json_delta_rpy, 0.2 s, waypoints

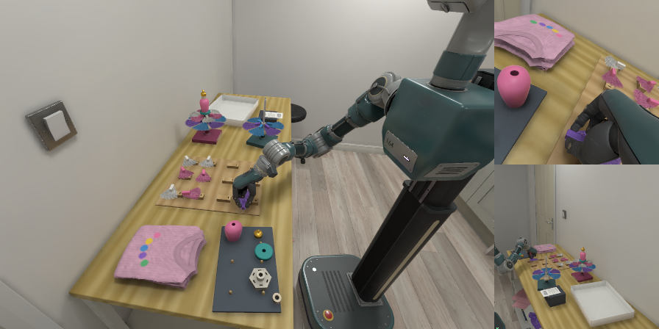R 526 -54 35, 2 26 -97, 100 -9 0, 2, tips 15 34 124, 16 58 125, 6 44 72, -9 40 64, -21 39 58. Base. Camera 555 506 634, -6 -80 -60, -100 5 2

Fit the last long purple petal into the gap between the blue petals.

{"arm": {"position": {"x": 0.1, "y": -0.3, "z": 4.5}, "grip": 0.00, "thumb": {"thumb_x": 1.2, "thumb_y": 11.7, "thumb_z": -3.9}, "index": {"index_x": 1.7, "index_y": -11.6, "index_z": -4.4}, "middle": {"middle_x": 0.0, "middle_y": 0.0, "middle_z": -3.0}, "ring": {"ring_x": 0.0, "ring_y": 0.0, "ring_z": -3.0}, "little": {"little_x": 1.0, "little_y": 1.0, "little_z": -3.0}}}
